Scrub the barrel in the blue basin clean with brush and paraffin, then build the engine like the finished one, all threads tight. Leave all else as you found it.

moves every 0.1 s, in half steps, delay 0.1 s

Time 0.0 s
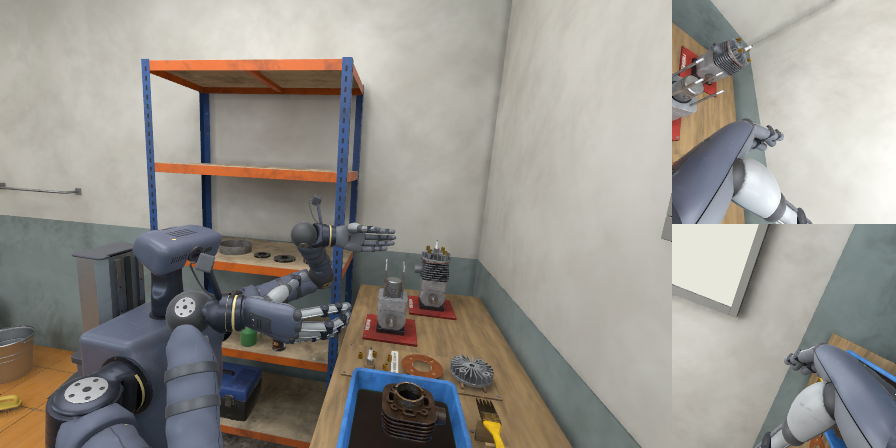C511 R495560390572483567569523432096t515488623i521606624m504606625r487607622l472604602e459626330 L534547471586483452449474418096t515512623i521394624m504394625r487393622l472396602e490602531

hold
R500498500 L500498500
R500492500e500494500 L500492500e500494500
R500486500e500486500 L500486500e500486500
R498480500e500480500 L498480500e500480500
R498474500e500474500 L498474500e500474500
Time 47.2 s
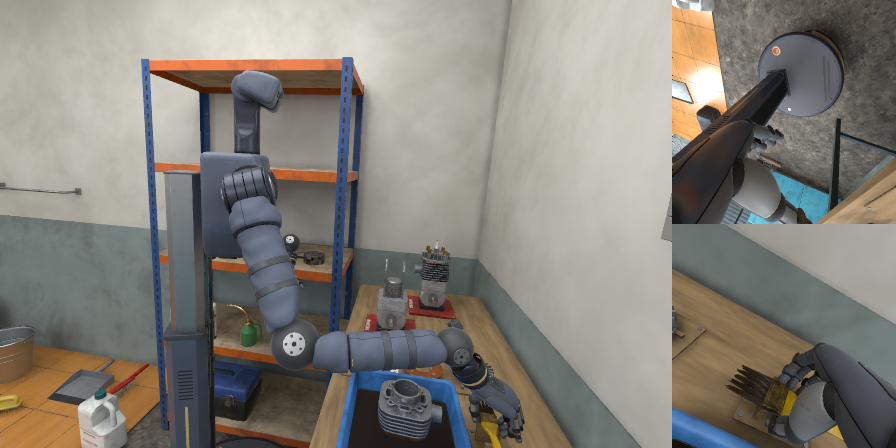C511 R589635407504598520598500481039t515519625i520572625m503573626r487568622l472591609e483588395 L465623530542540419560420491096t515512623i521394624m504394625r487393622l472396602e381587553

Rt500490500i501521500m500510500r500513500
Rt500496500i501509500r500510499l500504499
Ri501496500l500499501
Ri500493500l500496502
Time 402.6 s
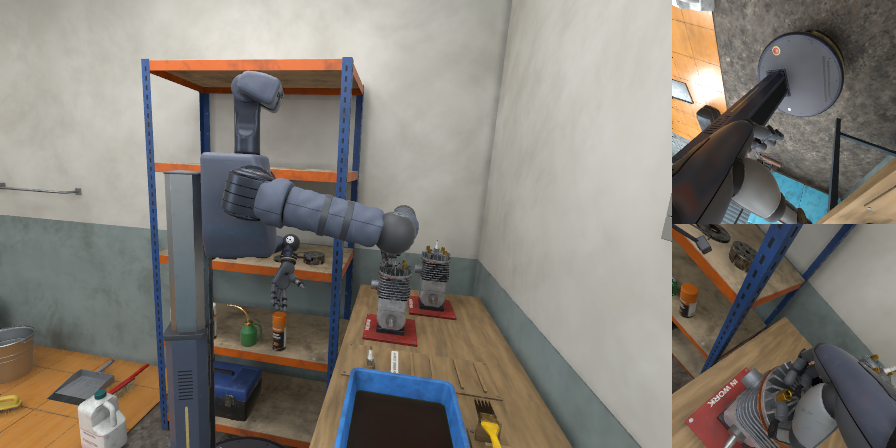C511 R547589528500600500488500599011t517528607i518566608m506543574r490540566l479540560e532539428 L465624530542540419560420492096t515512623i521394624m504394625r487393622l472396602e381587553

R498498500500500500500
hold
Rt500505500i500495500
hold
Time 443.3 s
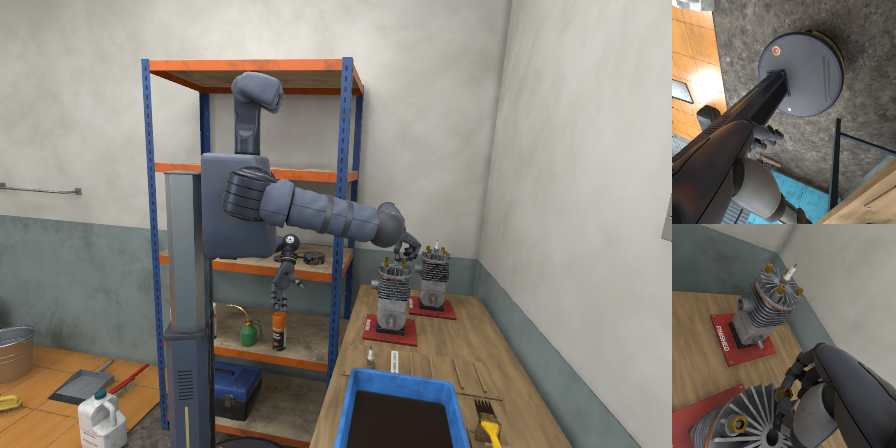C511 R566589541500600500591500542001t515535606i519559609m506544563r490541557l478541552e530540449 L465624530542540419560420492096t515512623i521394624m504394625r487393622l472396602e381588553

hold
hold
R502500494500514500500
R502500492500526500500
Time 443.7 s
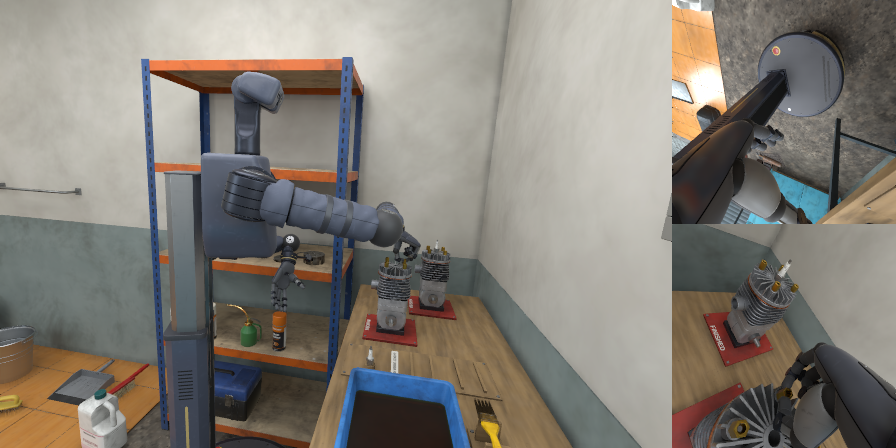C511 R566589540500600500592500539002t515535606i519559609m506545563r490542556l478542551e530540450 L465624530542540419560420492096t515512623i521394624m504394625r487393622l472396602e381588553

R504500492498528500500
R504500492498528502500e495496520
R504500492500518500500e499494512
R504500490500508500500t508524484r500501500
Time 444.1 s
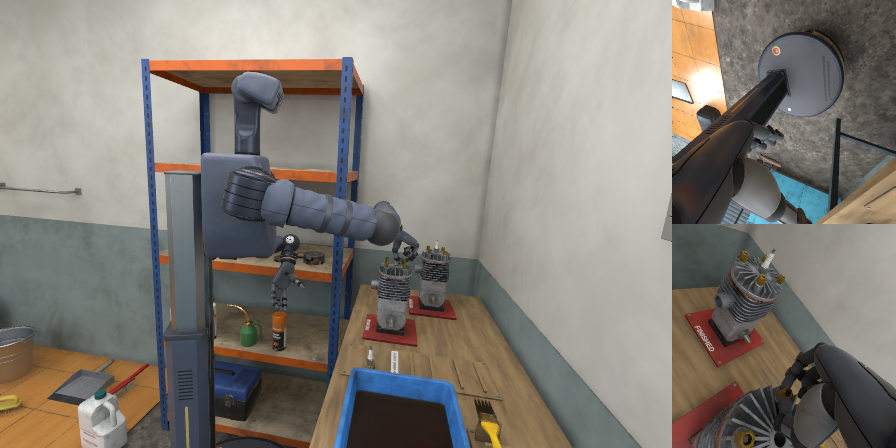C511 R566589541500600500598500522002t514535606i519559609m506545563r490542556l478542551e529540454 L465624530542540419560420492096t515512623i521394624m504394625r487393622l472396602e381588553

hold
hold
R504500490498514500500
R504500490498528500500
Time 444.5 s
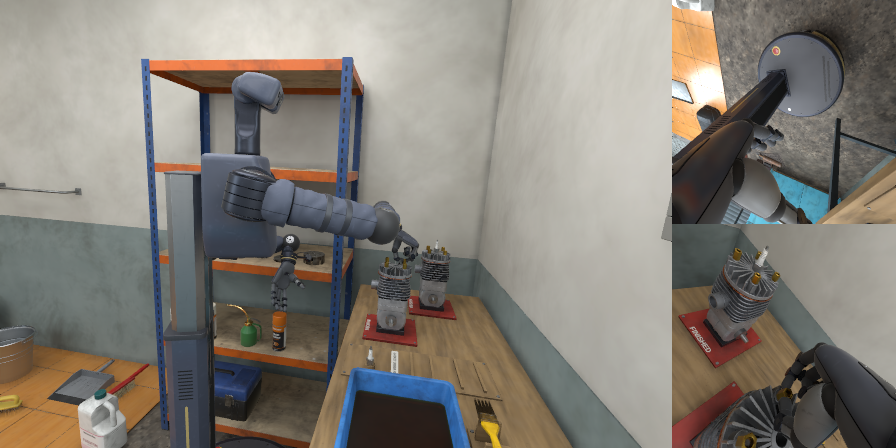C511 R566589541500600501598500519002t515535606i519559609m506545563r490543556l478542551e529540454 L465624530542540419560420492096t515512623i521394624m504394625r487393622l472396602e381588553

R504500490500532500500
R502502490500530502500
R502502490498520502500
hold
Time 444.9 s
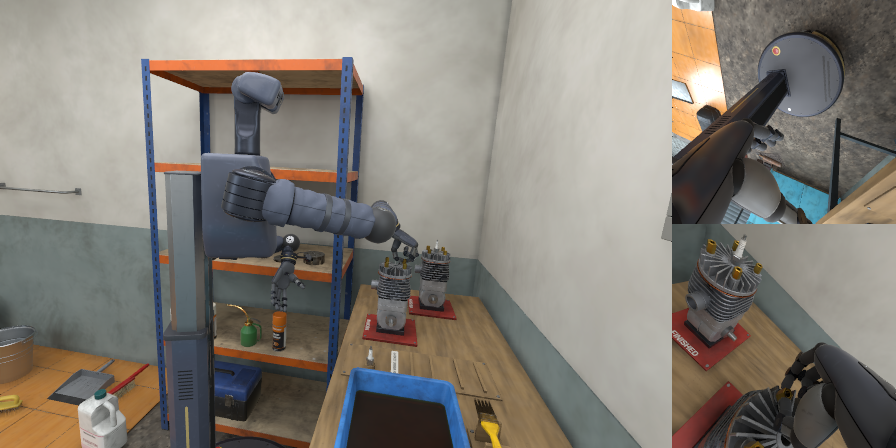C511 R566589540500600501600500500002t514535607i519559609m506545563r490543556l478542551e527540459 L465624530542540419560420492096t515512623i521394624m504394625r487393622l472396602e381588553

Rt509525483
hold
R500498496500500500500
hold
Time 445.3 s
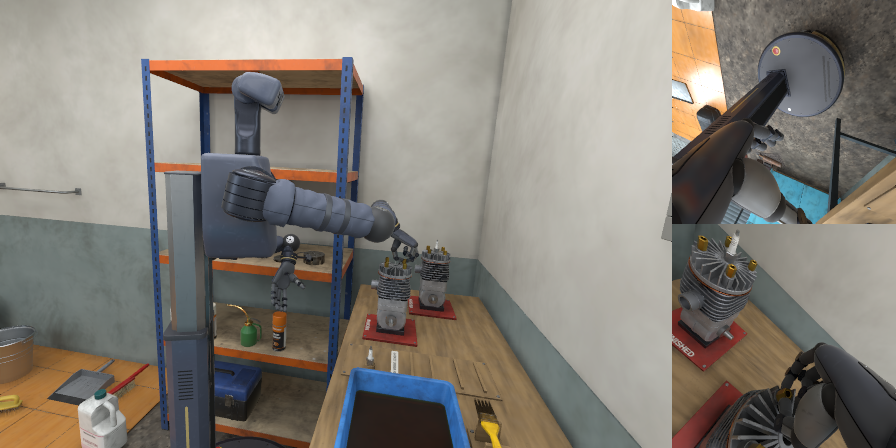C511 R566589540500600500600500497002t514535607i519559609m506545563r490543556l478542551e527540460 L465624530542540419560420492096t515512623i521394624m504394625r487393622l472396602e381588553

hold
hold
R498498498500500500500
hold
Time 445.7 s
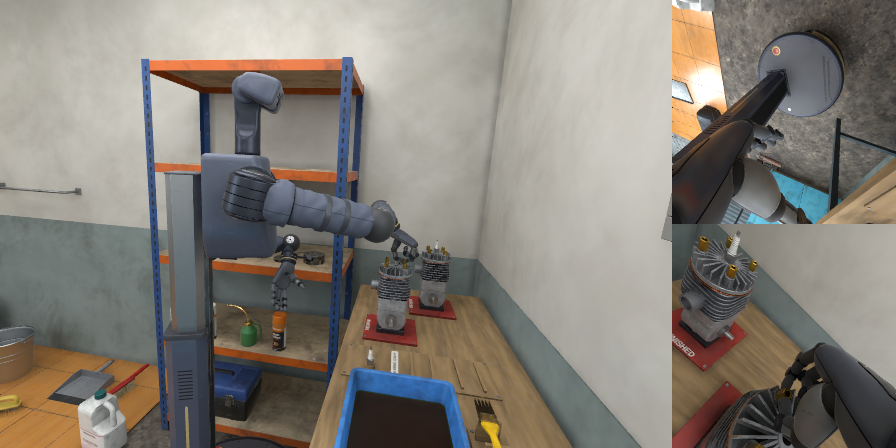C511 R566589540500600500600500498002t514535607i519559609m506545563r490543556l478542551e527540460 L465624530542540419560420492096t515512623i521394624m504394625r487393622l472396602e381588553

Rt510525483
hold
R498498500500500500500
hold
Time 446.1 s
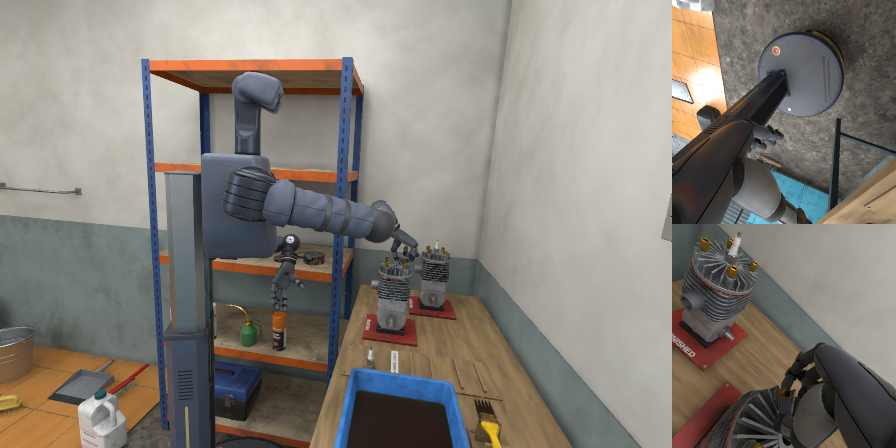C511 R566589540500600500600500498002t515535607i519559609m506545563r490543556l478542551e527540460 L465624530542540419560420491096t515512623i521394624m504394625r487393622l472396602e381588553

hold
hold
hold
R500500498t506515492i502485491
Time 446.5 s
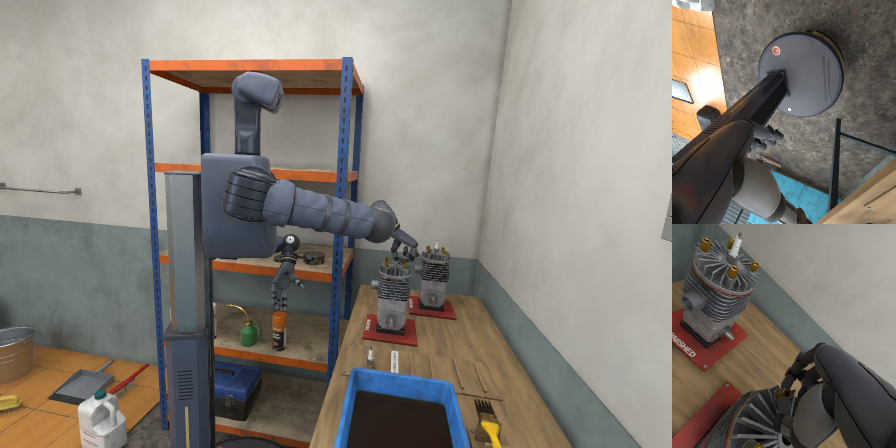C511 R566589540500600500600500499002t515535607i519559609m506545563r490543556l478542551e527540460 L465624529542540419560420491096t515512623i521394624m504394625r487393622l472396602e381588553

R502500492500506502500t500501499i500498499
R502502492t499499500i499502500
R502502494498504500500t499497500i498503500
Rt499496501i499504500
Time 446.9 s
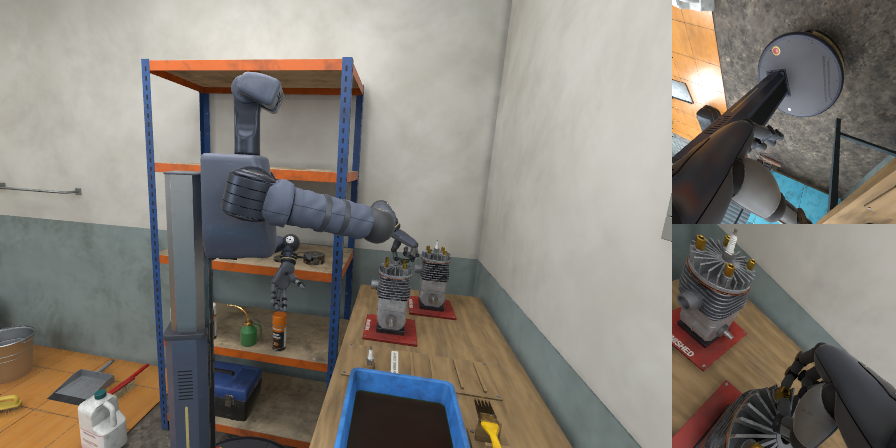C511 R566589540500600500600500497004t515534607i519560609m506545563r490543556l478542551e527540460 L465624530542540419560420492096t515512623i521394624m504394625r487393622l472396602e381588553

Rt500493501i499507500m500499502r500499502l500499501
Rt501495499i499506499m500499506r500497503l500498504
Rt502498499r500498506l501497504
Ri499501499m500500506r500500504l501499505
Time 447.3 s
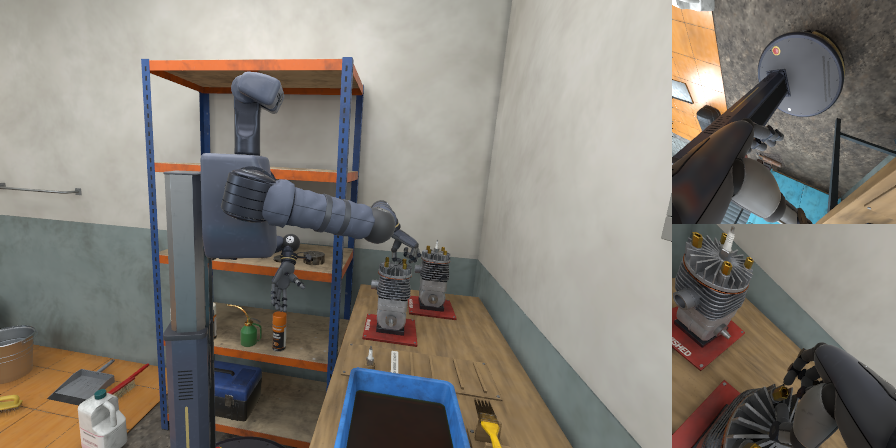C511 R566589539500600500600500496013t515527607i518567608m506544567r490541559l478540553e527540460 L465624529542540419560420491096t515512623i521394624m504394625r487393622l472396602e381588553

Rm500500505r500500503
Rt501500500m500500505r500500502l500500503
Rr500500502
Rr500500502l500500502
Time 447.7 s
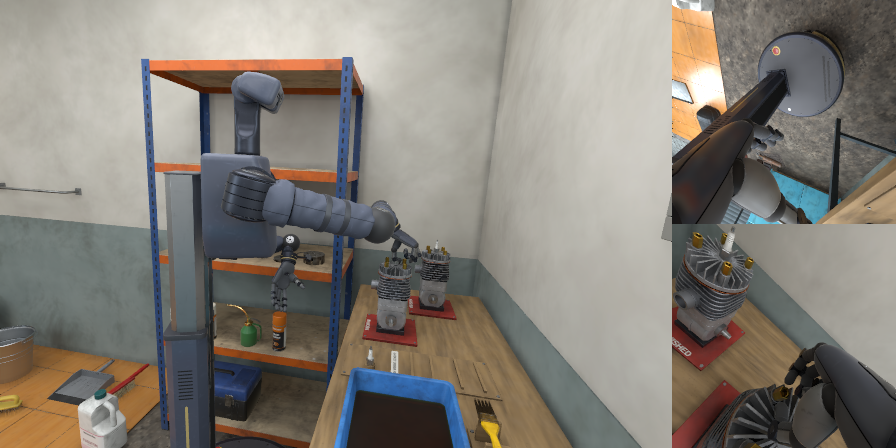C511 R566589539500600500600500496013t517527607i517567608m506544573r490541563l478539558e527540460 L465624529542540419560420491096t515512623i521394624m504394625r487393622l472396602e381588553

Rr500500502
R500490500l501500501
R500470500r500500501
R500456500e508462500
R500454500e508454500
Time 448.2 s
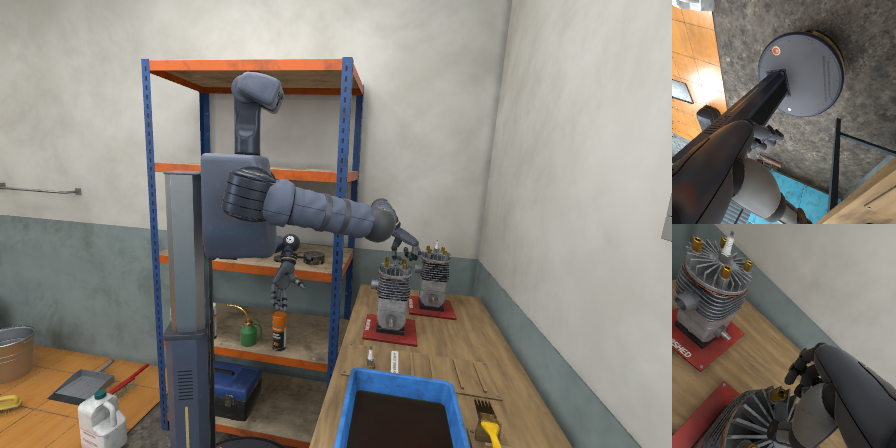C511 R566586539500600500600500496013t517527607i517567608m506544574r490541565l479539559e527539460 L465624530542540419560420491096t515512623i521394624m504394625r487393622l472396602e381588553

R500462500e506466500
R500482500
R500496498
hold
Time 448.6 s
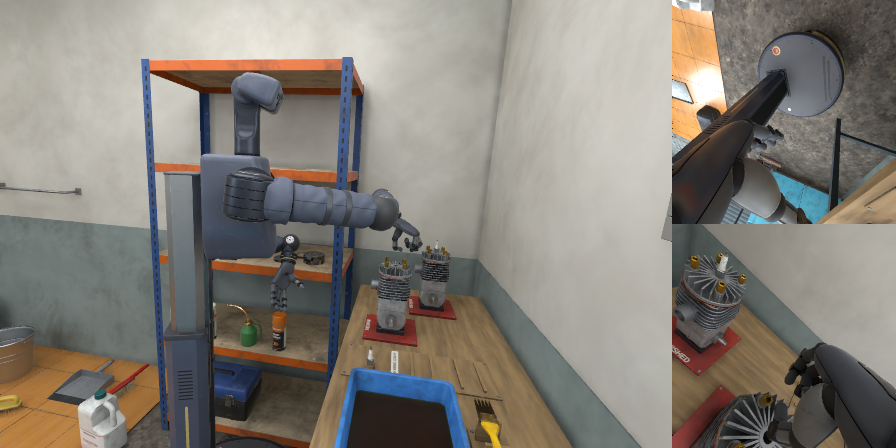C511 R566579539500600500600500496013t517527607i517567608m506544574r490541566l479539559e529532460 L465624529542540419560420491096t515512623i521394624m504394625r487393622l472396602e381588553

R500500500
Rt500500501i500500502
Rt501495508i499507510m499500510
Rt501481516i500520516m498507529
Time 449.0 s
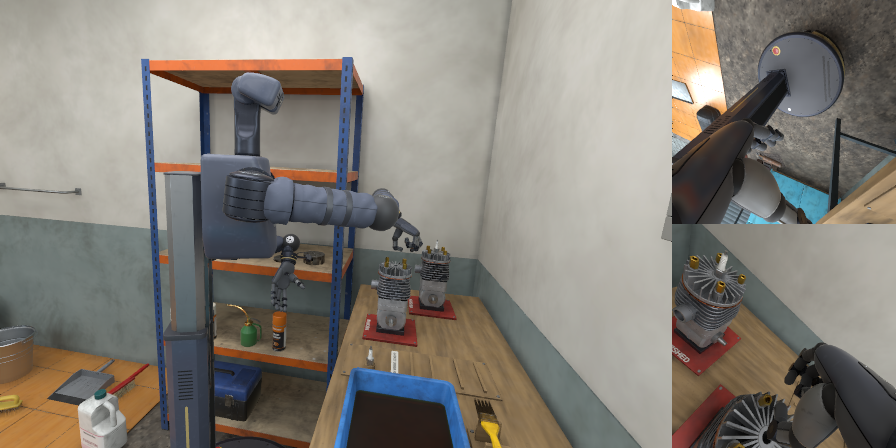C511 R566579539500600500600500496014t517527607i517568610m506544575r490541566l479539559e529532459 L465623529542540419560420491096t515512623i521394624m504394625r487393622l472396602e381588553

Rt499468515i504532513m499535546
Rt498468507i506526506m500555538
Ri506513501m501551519
Rt498491499i504506499m502530503
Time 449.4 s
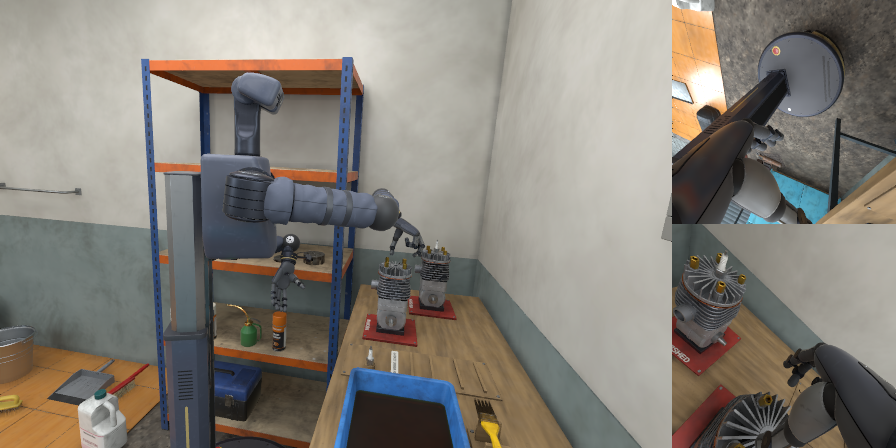C511 R566579539500600500600500496087t516493624i521602625m505586625r490541566l479539559e529532459 L465624530542540419560420491096t515512623i521394624m504394625r487393622l472396602e381588553

Rm501512499
hold
hold
R481500469500484500500t500507501i500492501m500492500
